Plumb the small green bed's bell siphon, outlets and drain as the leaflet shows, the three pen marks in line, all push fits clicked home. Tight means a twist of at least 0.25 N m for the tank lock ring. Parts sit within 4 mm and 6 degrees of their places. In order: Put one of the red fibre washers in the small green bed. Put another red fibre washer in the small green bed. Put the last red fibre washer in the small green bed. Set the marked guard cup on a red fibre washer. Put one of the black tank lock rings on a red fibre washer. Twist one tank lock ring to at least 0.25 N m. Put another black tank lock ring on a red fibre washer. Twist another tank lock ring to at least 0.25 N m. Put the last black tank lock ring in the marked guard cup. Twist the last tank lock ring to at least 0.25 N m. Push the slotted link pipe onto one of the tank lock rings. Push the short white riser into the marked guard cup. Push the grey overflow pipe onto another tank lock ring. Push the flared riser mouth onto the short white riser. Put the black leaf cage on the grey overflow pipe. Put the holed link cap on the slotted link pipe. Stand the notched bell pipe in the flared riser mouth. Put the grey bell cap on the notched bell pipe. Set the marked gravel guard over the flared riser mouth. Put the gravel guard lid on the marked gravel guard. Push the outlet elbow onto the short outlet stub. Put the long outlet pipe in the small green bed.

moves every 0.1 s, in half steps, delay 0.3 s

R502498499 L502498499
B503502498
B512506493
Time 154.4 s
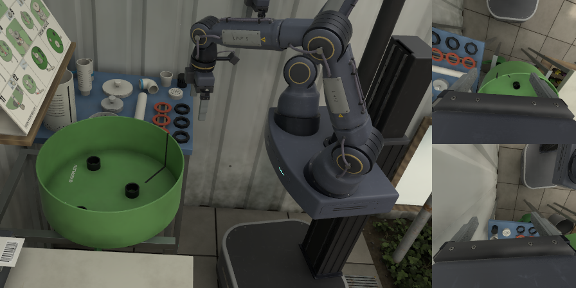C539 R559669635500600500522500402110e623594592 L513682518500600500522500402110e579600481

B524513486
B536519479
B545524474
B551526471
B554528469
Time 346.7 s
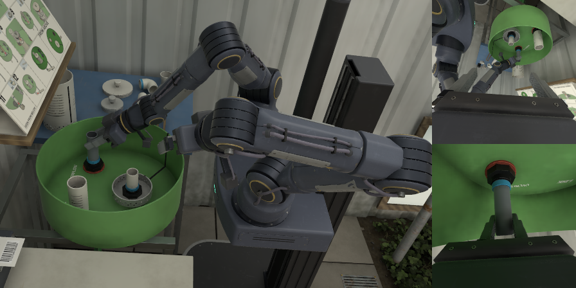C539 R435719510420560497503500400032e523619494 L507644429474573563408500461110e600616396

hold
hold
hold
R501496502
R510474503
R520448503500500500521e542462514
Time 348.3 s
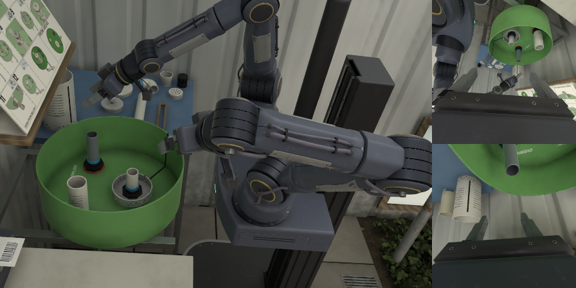C539 R437683525430571508488499401069e541596519 L508644429474573563408500461110e600616396

R543534605497514489500
R543538605497514487500
R543540599497514487500
R545544600497514489500
R545544600497514489500
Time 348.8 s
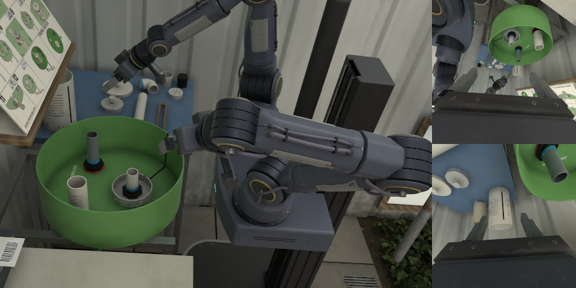C539 R448691553440578515476500403069e540592535 L508644430474573563408500461110e600616396

R545544600497514489500
R545542600497514489500
R546542598497514489500
R547542600495514488500
R546540598494514490500
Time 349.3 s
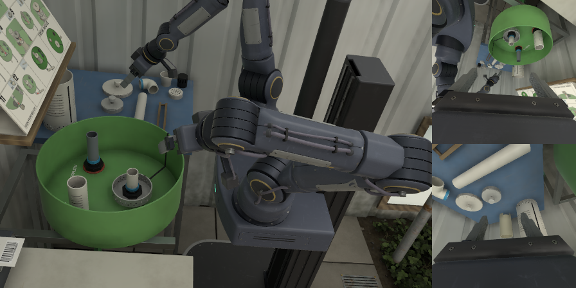C539 R458702577449584519465500406069e536592552 L508644430474573563408500461110e600616396

R547540600494514490500
R546538602495514488500
R548536603495516488500
R550532605494516490500
R550528605494514490500
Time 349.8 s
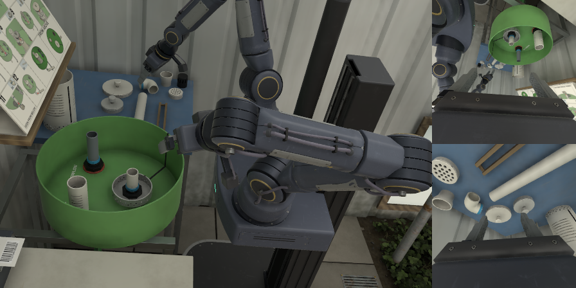C539 R470713603460590520453499412069e534597571 L508644430474573563408500461110e600616396

R550524605494514490500
R545528600494514490500
R537534591494514490500
R524540571496510493500
R509538542
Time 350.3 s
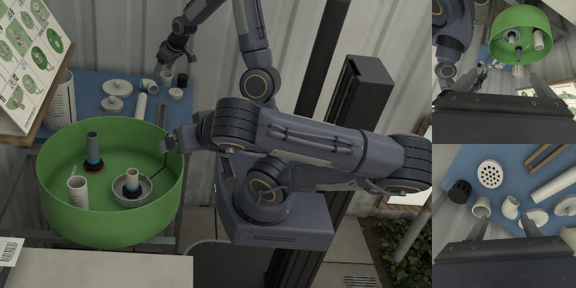C539 R482721630471594520442499418069e534604587 L508644430474573563408500461110e600616396

R503524518500502500500
hold
R502498501
hold
R500502500
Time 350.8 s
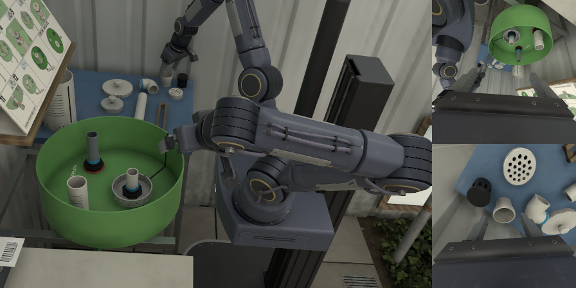C539 R485728641475595519438499421069e531610594 L508644430474573563408500461110e600616396

R497518503
R492534506
R492542508
R490540506
R497524503
hold
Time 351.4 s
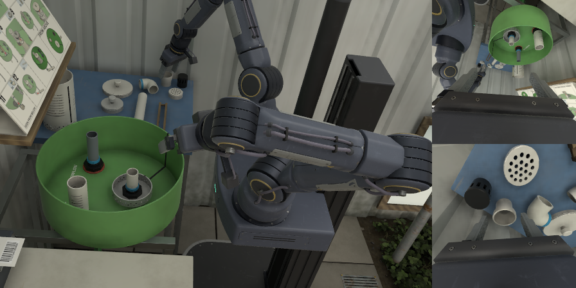C539 R483735642475595519438500421069e527615598 L508644430474573563408500461110e600616396

hold
R501498498
hold
hold
R501500498
R501500496
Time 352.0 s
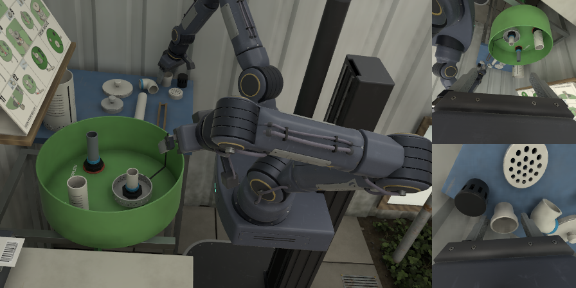C539 R483738643475595519438500421069e526617599 L508644430474573563408500461110e600616396

hold
hold
R500498500
hold
R500498500500500500468
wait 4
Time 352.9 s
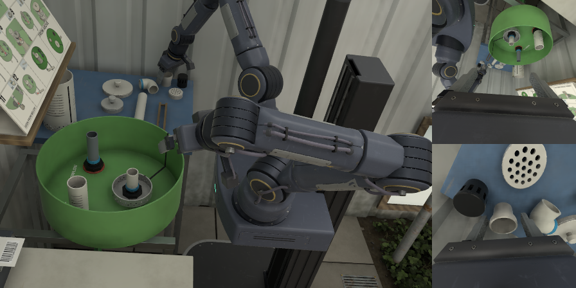C539 R482738643475595519438500421069e526617599 L508644430474573563408500461110e600616396

hold
R502486492500498500500
R501462482500496500500
R499442460500492500500
R496434431500486500500
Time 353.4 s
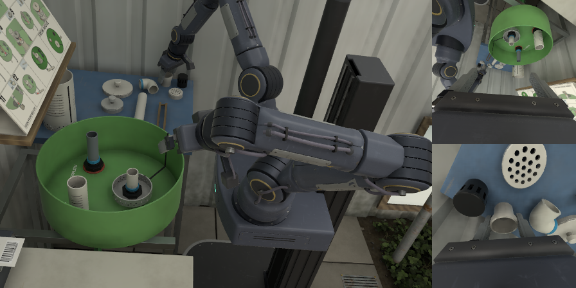C539 R482737642476595519439500421050e526616598 L508644430474573563408500461110e600616396

R493438407500480500500
R493448398500478500500
R492456394500478500500
R491460390500480500500
R491466392500480500500
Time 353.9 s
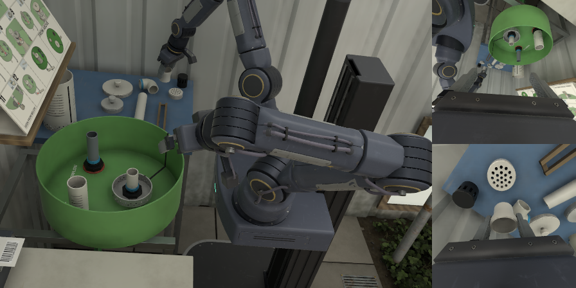C539 R481722623473595516450500413050e534603585 L508644430474573563408500461110e600616396

R492468388498478499500
R493470390498480499500
R492470388500480500500
R490470385500478500500
R492468388500478500500
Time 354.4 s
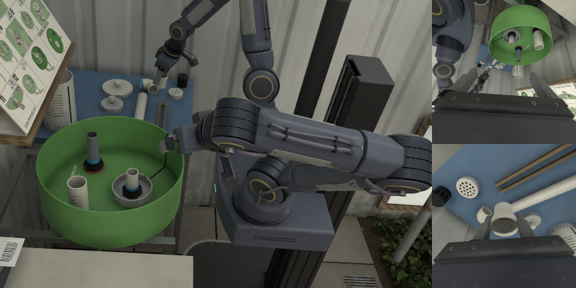C539 R479713597471595511466500406050e542595574 L508644430474573563408500461110e600616396

R493466390498480499500
R492466388498478499500
R491462390500478500500
R492458394500480500500
R493462392498480499500
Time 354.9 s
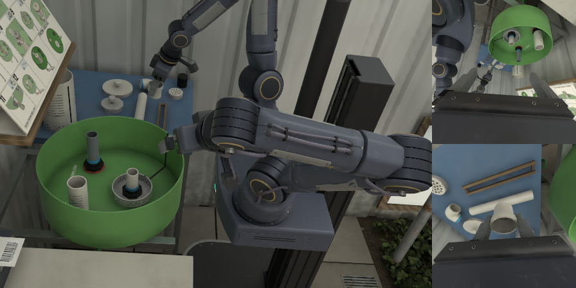C539 R476704563469595504487500401050e549593570 L508644430474573563408500461110e600616396

R493476390498478499500
R492492386498478499500
R492504386498478499500
R492514386499478502500
R492518386499478502500
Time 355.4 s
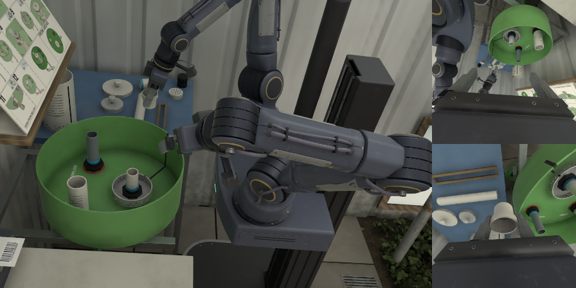C539 R474697534469595498506500400050e546592564 L508644430474573563408500461110e600616396

R492522388498480499500
R494526388498480499500
R493532392500478500500
R493538396499478502500
R496542416498484501500
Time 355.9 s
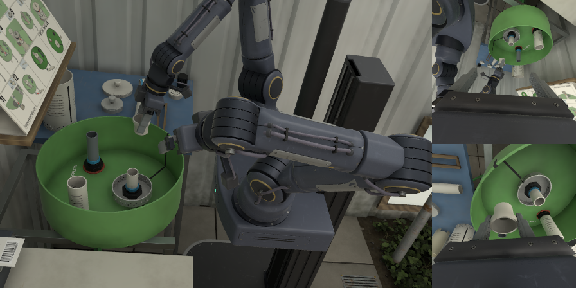C539 R472701507470595493523500403050e533593546 L508644430474573563408500461110e600616396

R498542448498490499500
R499534473
R500516492
hold
hold
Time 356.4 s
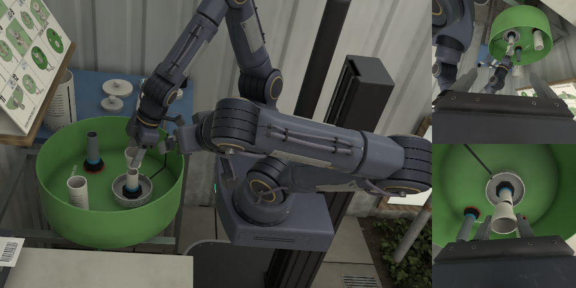C539 R470712485472595489537500407050e523599530 L508644429474573563408500461110e600616396

hold
hold
R503498505
hold
R501498504
hold
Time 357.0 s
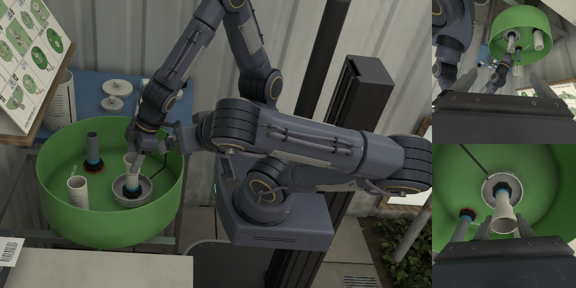C539 R471713484472595489537500407050e523599530 L508644429474573563408500461110e600616396

R501498502
hold
R501500502
R501502502
R499508502
R501514502
R501520502
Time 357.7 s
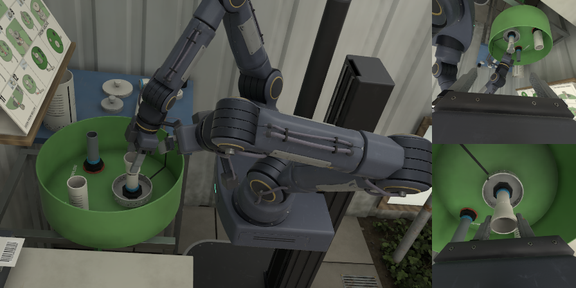C539 R470714484472595489537500407050e523600530 L508644429474573563408500461110e600616396

R502524501
R501518502
R501506502
hold
hold
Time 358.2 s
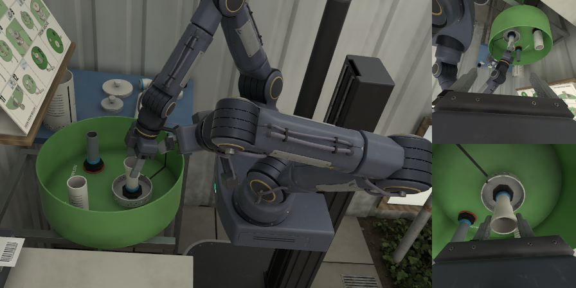C539 R470719484472595489537500407050e521601526 L507644429474573563408500461110e600616396

R500512500
R498524499
R498528501
R498538501
R498540501
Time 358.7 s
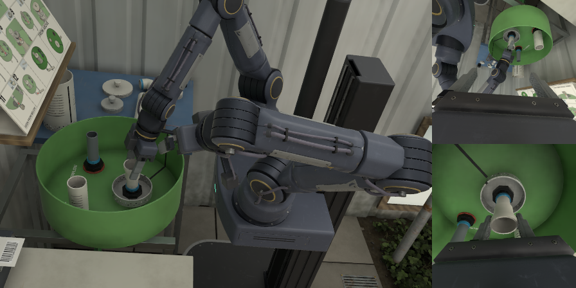C539 R470720484471595489537500407050e520602525 L508644430474573563408500461110e600616396

R498536501
R499522502
R501508502
R503498503
R505488504
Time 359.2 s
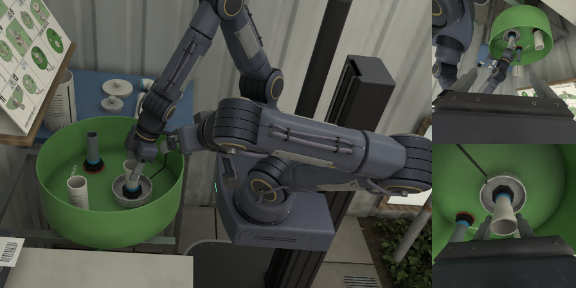C539 R470721484470595488539500408049e520603524 L508644430474573563408500461110e600616396

R505486504
hold
R503486503
hold
hold
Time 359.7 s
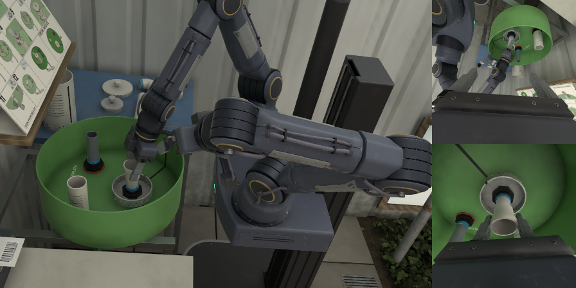C539 R470721484472595488539500408049e520602525 L507644429474573563408500461110e600616396

R503492503
R503496503500504500516
hold
R503498503
hold
R503494503
R509474507
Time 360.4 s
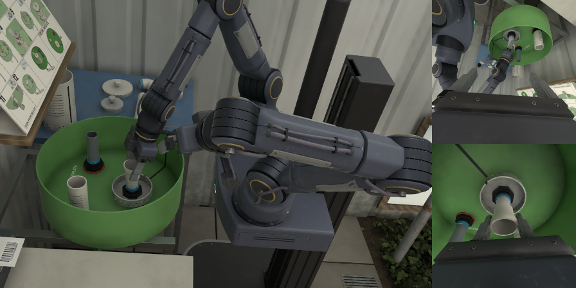C539 R470721484472595488538500407065e520602525 L508644429474573563408500461110e600616396

R517450513500502500495
R529428529500508500500
R537420546500514500500
R542432566501520498500
R541452586501522498500
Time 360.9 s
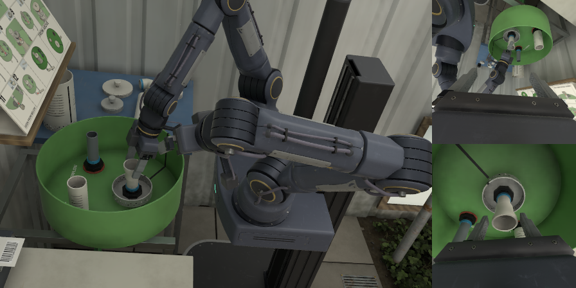C539 R473714486471595489536500407065e526597532 L507644429474573563408500461110e600616396

R534474601501524498500
R528492607501524496500
R523502610501524496500
R520508609501524498500
R519512611501524498500
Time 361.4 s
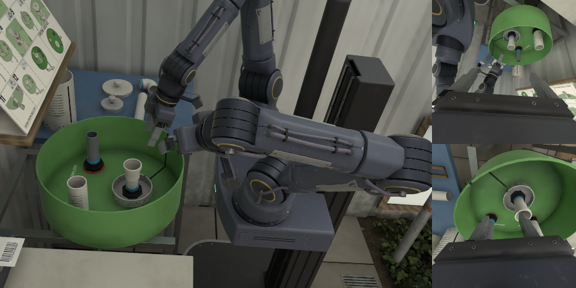C539 R482701507471596494518499402060e542591552 L508644429474573563408500462110e600616396

R517512611501524498500
R515512610501524498500
R514514608501524498500
R513516610502524499500
R515518610502524499500
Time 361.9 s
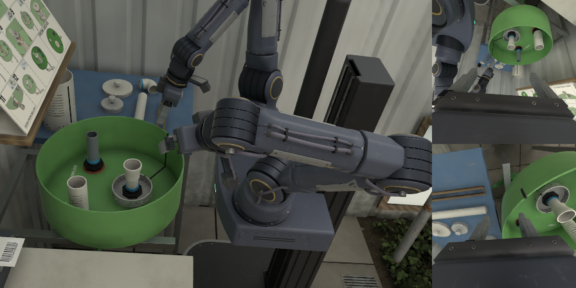C539 R487703536472596500495499400060e552592567 L508644430474573563408500461110e600616396

R515518612501524498500
R513516610501522498500
R511516609501524498500
R513516610501524498500
R514518608501522498500
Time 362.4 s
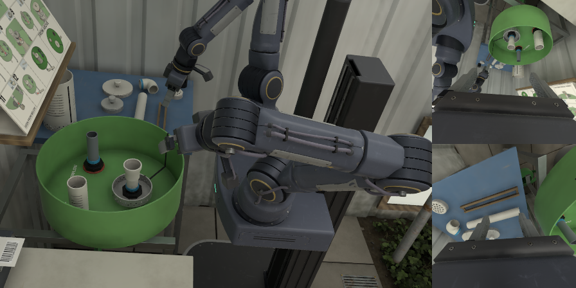C539 R491708565475597506474499403060e557593574 L508644430474573563408500461110e600616396

R516518608501524496500
R516518608501524498500
R516518608501524498500
R518518609501524498500
R518520609499524498500
